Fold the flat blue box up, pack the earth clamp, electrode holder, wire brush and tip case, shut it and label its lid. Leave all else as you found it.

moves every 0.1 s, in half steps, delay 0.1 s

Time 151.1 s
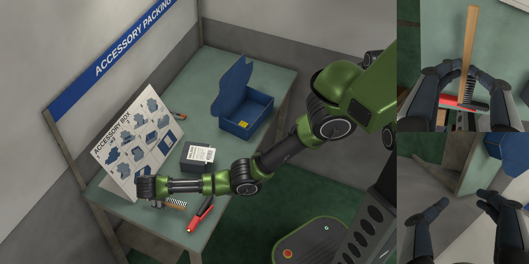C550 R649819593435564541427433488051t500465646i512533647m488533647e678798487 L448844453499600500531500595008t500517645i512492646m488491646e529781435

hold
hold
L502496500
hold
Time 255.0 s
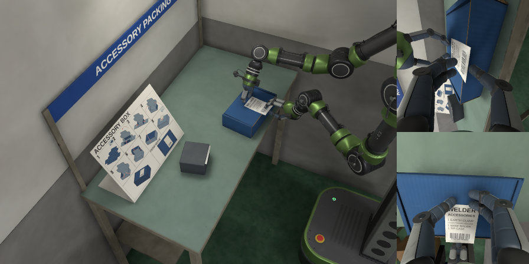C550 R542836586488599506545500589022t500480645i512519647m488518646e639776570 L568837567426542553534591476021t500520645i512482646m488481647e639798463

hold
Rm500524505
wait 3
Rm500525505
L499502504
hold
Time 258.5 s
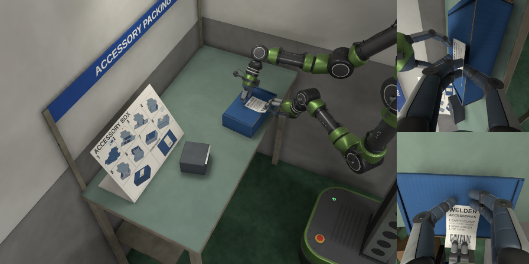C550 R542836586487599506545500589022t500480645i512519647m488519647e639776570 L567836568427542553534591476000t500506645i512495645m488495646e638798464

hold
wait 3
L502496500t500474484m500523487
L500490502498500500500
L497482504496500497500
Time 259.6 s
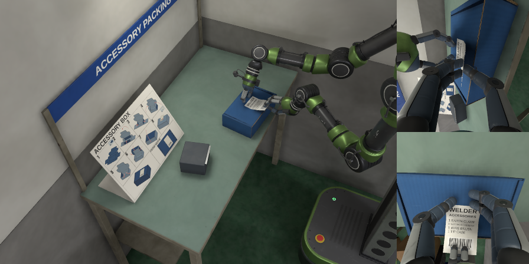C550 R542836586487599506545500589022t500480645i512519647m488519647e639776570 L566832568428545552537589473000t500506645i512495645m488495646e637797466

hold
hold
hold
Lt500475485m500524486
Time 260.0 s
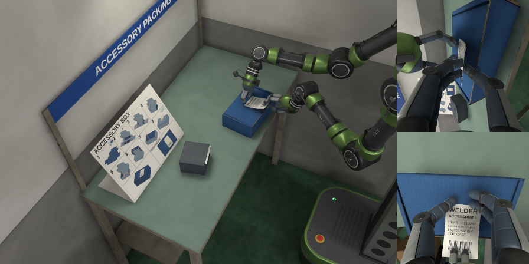C550 R542836586487599506545500589023t500480645i512519647m488520647e639776570 L566831569428546552537589473000t500506645i512495645m488495646e637797467

hold
Rm500526504 L500498502500500498500
L498490502498500498500
L497480504
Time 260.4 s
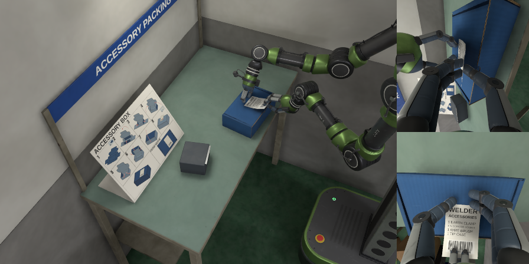C550 R542836586487599506545500589023t500480645i512519647m488520646e639776570 L566831569428547552538588472000t500506645i512495645m488495646e636797468

L497474506496500497500
L497472507
L497470507500500500500
L499470506504498503500
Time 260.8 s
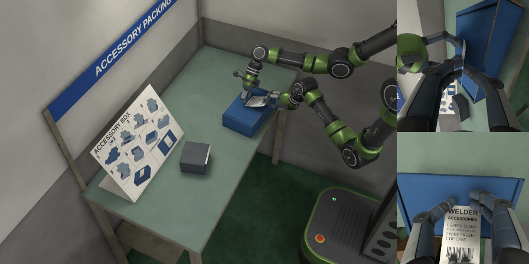C550 R542836586487599506545500589023t500480645i512519647m488520646e639776570 L565826569429548551539587471000t500506645i512495645m488495646e635797470

Rm500526505 L504468503506498509500
L506468501510498514500
L510474500514498521500
L510480500519498528500
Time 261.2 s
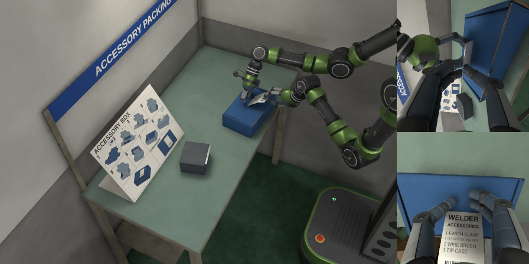C550 R542836586487599506545500589023t500480645i512519647m488519646e639776570 L566820570425540553533591477000t500506645i512495645m488495646e637797468

Rm500525505 L514488499522498533500
L514492499524498533500
L513496498518500524500
hold
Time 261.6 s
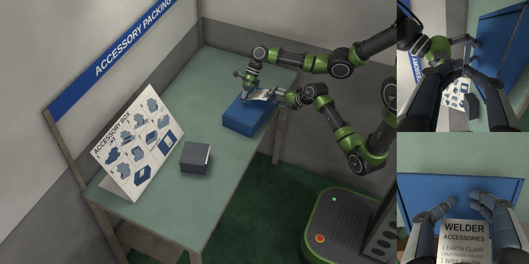C550 R542836586487599506545500589023t500480645i512519647m488519646e639776570 L567818569419520555516598489000t500506645i512495645m488495646e641798460

hold
hold
Li500518490m500525485
hold
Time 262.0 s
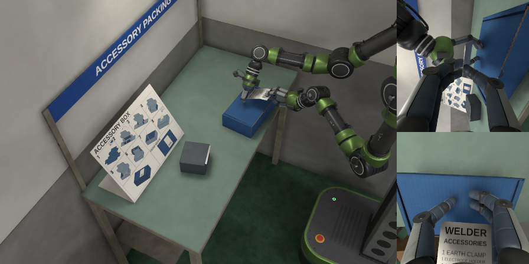C550 R542836586487599506545500589022t500480645i512519647m488519646e639776570 L568818569419517556514599490000t500506645i512495645m488495646e641798460

R511512506
R511498506
R506476513498500498500
R494452523495500493500
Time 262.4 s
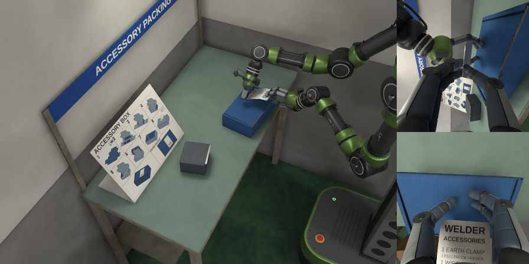C550 R543835587488599506545500589030t500480645i512519647m488534651e639776570 L568818569419517556514598490000t500506645i512495645m488495646e641798460

R488430534490500488500m500505500 L493502507502500502500
R496418542485500485500m500483497 L478510518503500505500
R505434540486500487500m500478496 L466516528505500507500
R507460526m500482496 L462522532505500507500
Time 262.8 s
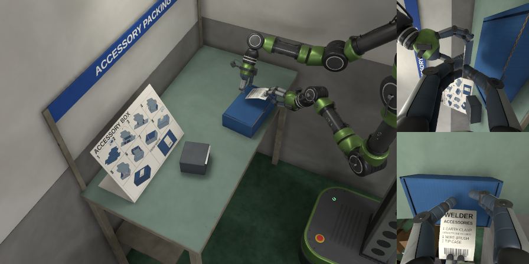C550 R542823593496600499545503589027t500480645i512519647m488528649e632768576 L564820572419515556512599491000t500506645i512495645m488495646e640798462

L464524530505500507500
L471524523
L481526515
R502498498 L489524506
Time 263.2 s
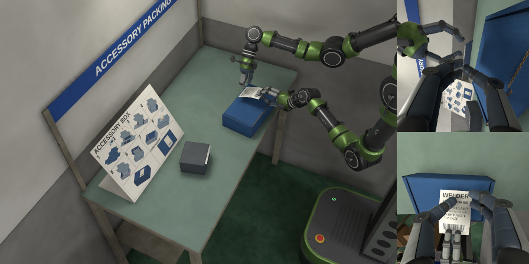C550 R542821595497600498545503589023t500480645i512519647m488520647e632767577 L559824577418511557509599494000t500506645i512495645m488495646e637797467

Rm500499500 L496522501495500495500
L502518498490500486500
L504516499486500479500
L505514497481500472500
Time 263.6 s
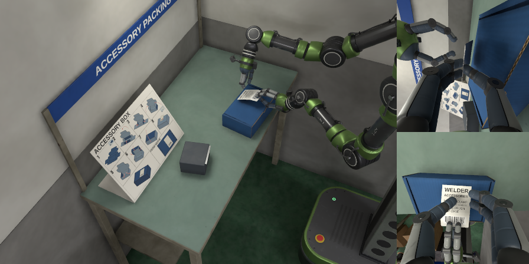C550 R542821595497600498545503589022t500480645i512519647m488519647e632767577 L558828577419519556515598489000t500506645i512495645m488495646e636797469

R503504493 L503512496477500469500
R508512481 L503512496476500467500t500476486m500525484
R510518469 L503512496476500467500
R513522464 L505510497478500467500
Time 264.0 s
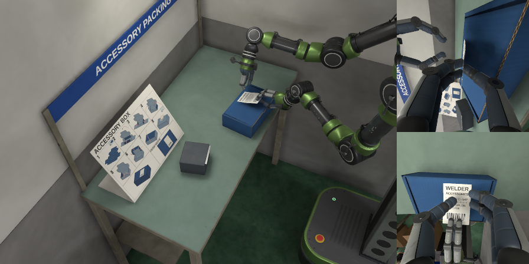C550 R543823592497600498545503589022t500480645i512519647m488519647e633769576 L559831577425541552533591476000t500506645i512495645m488496646e633796474

R515524464 L504510499478500467500
R516528468 L502508498478500467500
R518530471 L500508498479500472500
R517532475498500500500 L500506500482500476500
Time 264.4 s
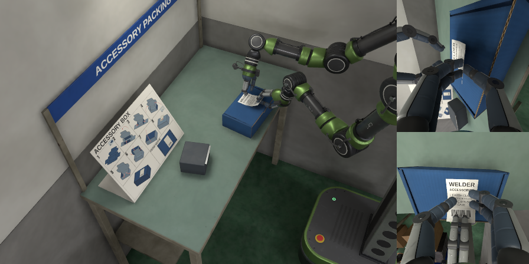C550 R545828587497600498545503589022t500480645i512519647m488519647e636773573 L559833576435561545550579465000t500506645i512495645m488496646e628793481

R516526481 L500506500487500483500
R510514488
hold
L503498496500500498500
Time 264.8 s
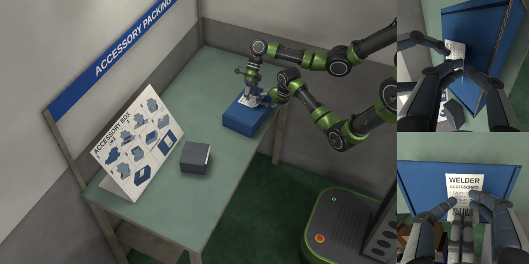C550 R547831585497600497545504589022t500480645i512519647m488519647e638775572 L559834577439568542555573461000t500506645i512495645m488496646e626791485

hold
hold
R500510498
R500522498
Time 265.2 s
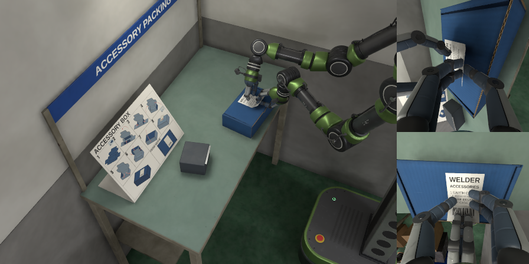C550 R547832585497600497545504589022t500480645i512519647m488519647e638775572 L559834577440568542556573461000t500506645i512495645m488496646e625791485

R502526498
R502522498
R504518499
R506516501
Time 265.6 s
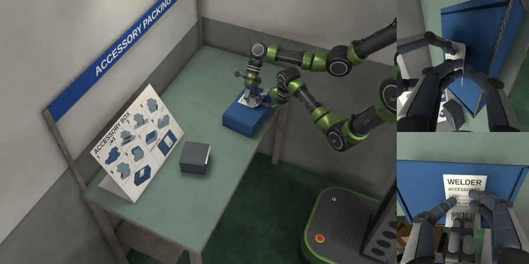C550 R547836585497600497545504589022t500480645i512519646m488519647e638775572 L559834577440568542556573461000t500506645i512495645m488496646e625791485

hold
R504512499500498500500
Ri500503501m500502501
Rm500503501
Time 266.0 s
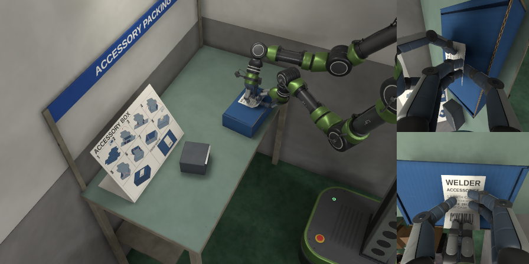C550 R547836585497600498545503589020t500480645i512517645m488517646e638775572 L559834576440568542556573461000t500506645i512495645m488496646e625791485

hold
Ri500504502m500504502
hold
Ri500505502m500504502
Ri500505502m500505502 Lt500487494i500510496m500514493
Ri500505503 L502496498500498500500t500499500i500501500m500501500
Rm500505503 L502494498t500502500i500499500m500499500
Ri500505503 Lt500503500i500497500m500497500
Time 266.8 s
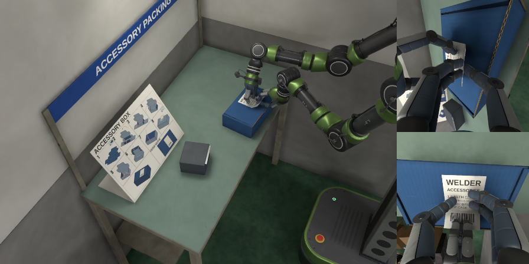C550 R547836585497600498545503589021t500480645i512518646m488518646e638775572 L559834576440568542556573461000t500508645i512494646m488495647e625791485

Ri500506503m500505503 L500492500t500503499i500496499m500496499
L500490498t500507499i500492500m500491500
Rm500506502 L502490498t500507499i500493501m500492500
L505492497t500506499m500493501
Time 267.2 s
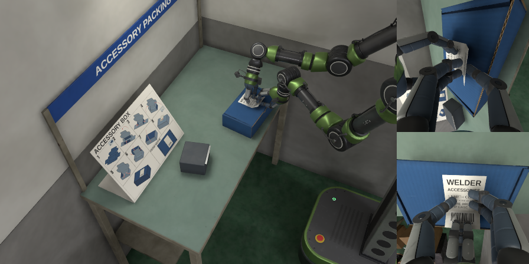C550 R547836585497600498545503589021t500480645i512518647m488518647e638775572 L559833577439568541556573462010t500515646i512489645m488489646e625791485

L507492495i500497501
Ri500507502 L509494494
L512494490t500499499
Rm500507502 L516496489t500498499i500499500
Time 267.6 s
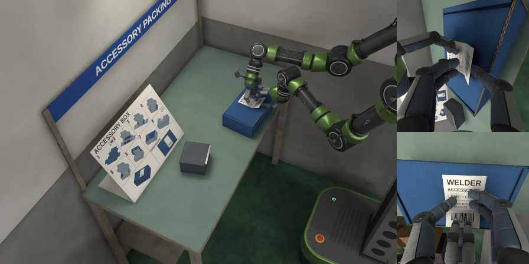C550 R547836585497600498545503589022t500480645i512518646m488518647e638775572 L559833576439568541556574462019t500521646i512485646m488484647e626791485

L519496487t500497499
L519496487
Ri500507503 L519496485t500497498
L519496487t500497498
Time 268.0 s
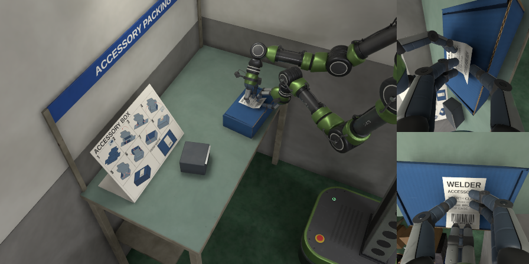C550 R547836585497600498545503589022t500480645i512519646m488519647e638775572 L561833575439568542556574462018t500519646i512484646m488484647e627792483

L517496487t500496498
hold
hold
Lt500499500
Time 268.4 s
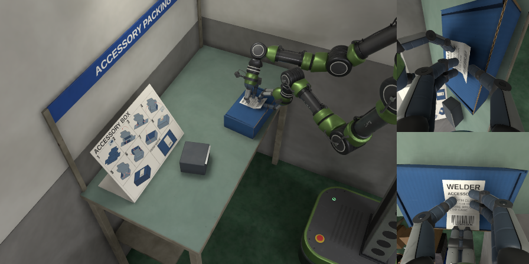C550 R547836585497600498545503589023t500480645i512519647m488520647e638775572 L563833574439568541556573462015t500516645i512484646m488484647e628793482

Ri500507502 Lt500501501
Rm500504501 L500500500
L502498498t500505501i500495500m500495500
R504504499m500503501 L517492487t500513500i500487500m500487500
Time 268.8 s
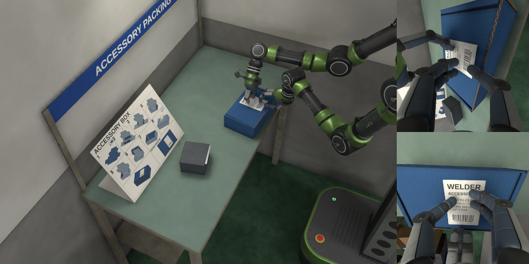C550 R547836585497600498544503590023t500480645i512519647m488520647e638775572 L563832573439568541556573462016t500517645i512484646m488484647e628793482

R504494499 L530484469500498500500t500519500i500481500m500481500
R506484499 L539468442503498505500
R509476498 L540454416506498509500
R524472482502500498500i500499499m500498499 L532450392510500514500
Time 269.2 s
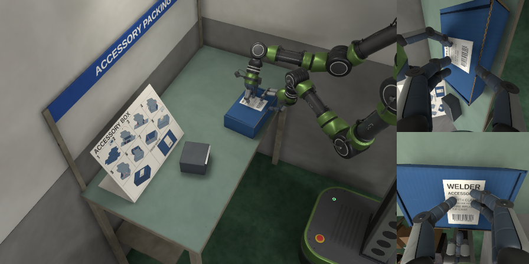C550 R547835585497600497544504590027t500480645i512524648m488523648e638775572 L568829568438567541556574463051t500535645i512467647m488467647e633796473

R541476463504498499500i500495498m500496498 L520452380510500514500
R558486450506498499500i500494498m500496499 L504462371508500512500
R562498451506498501500 L492470366506498509500
R549514464m500499500 L484476365504498509500
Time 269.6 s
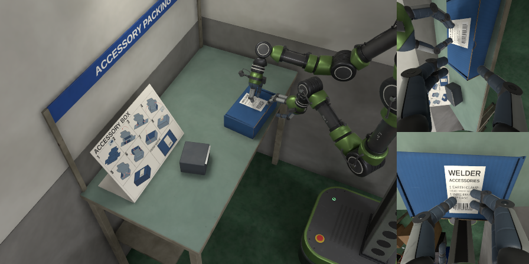C550 R554831579497600500544501590023t500480645i512520647m488519647e647783567 L571821547434560545550580467055t500536645i512465647m488465647e643799454

R535528478502500500500 L483478373504500509500
R518530489 L488486412503500507500
R509524496 L494492454
R504518501
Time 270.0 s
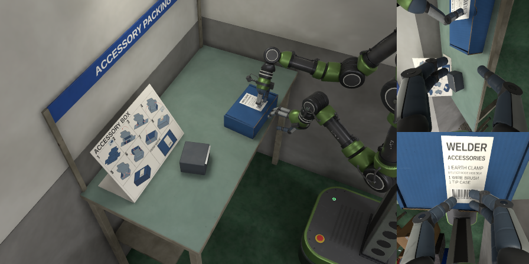C550 R560835575497600501544500590022t500480645i512519647m488519647e652786564 L569818528432556547547583469055t500536645i512465647m488465647e651798443

R504514503
hold
hold
hold
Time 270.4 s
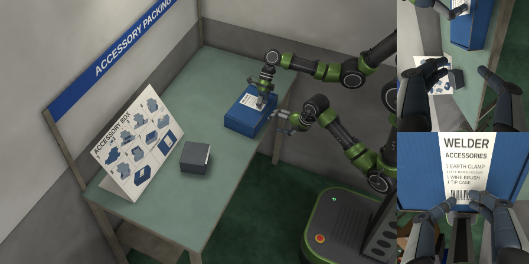C550 R560837576497600501544500590022t500479645i512518646m488518646e652786564 L569818527431556546546583469055t500536645i512465647m488465647e652798443

Ri500501501m500501501
Rt500501501m500502501
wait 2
R504510501
R502502500t500491500i500510500m500511500
R502490500t500481500i500521500m500522500
R506458503t500478500i500524500m500524500
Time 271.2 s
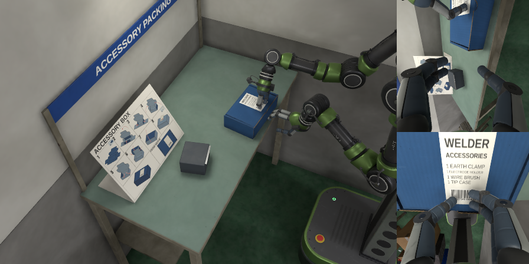C550 R560837575497600501544500590028t500477646i512522646m488522646e652786564 L568818527431556546546583469055t500536645i512465647m488465647e652798443

R512412512502500502500t500486499m500517499
R527378529t500497500i500503500m500502500 L504498499
R546370549501500504500t500503500i500496500m500496500
R559374564502500502500m500494500
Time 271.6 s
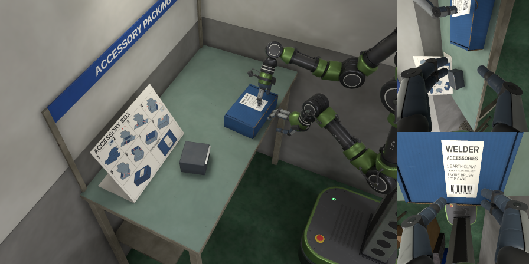C550 R562822579496600502544500590063t500460646i512540647m488540646e652786566 L568818527431556546546583469055t500536645i512465647m488465647e652798443

R564378573502500502500i500496500
R554400561502500502500m500498500
R534438537
hold
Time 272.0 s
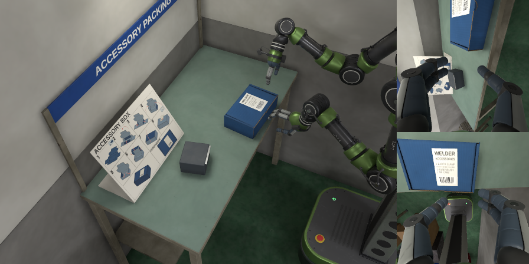C550 R572803590493600502544501590056t500463646i512536647m488536646e653785571 L569818527431556546546583469055t500536645i512465647m488465647e652798443

R506494503
hold
hold
hold
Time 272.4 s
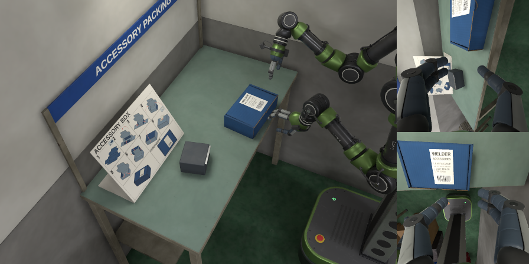C550 R573801591493600503544501590056t500463646i512536647m488536646e653785571 L568818527431556546546583469055t500536645i512465647m488465647e652798443

hold
hold
hold
hold
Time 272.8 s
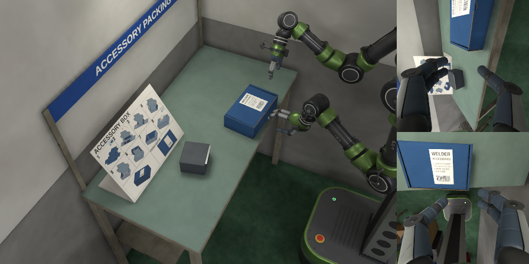C550 R573801591493600503544501590056t500463646i512536647m488536646e653785571 L569818527431556546546583469055t500536645i512465647m488465647e652798443

hold
hold
hold
hold
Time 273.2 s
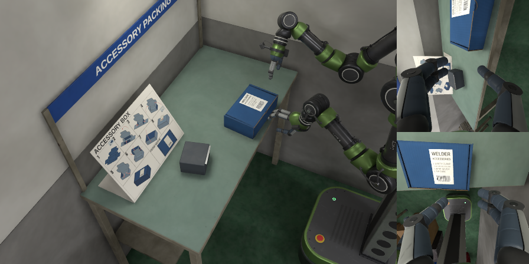C550 R573801591494600503544500590056t500463646i512536647m488536646e653785571 L569818527431556546546583469055t500536645i512465647m488465647e652798443

done
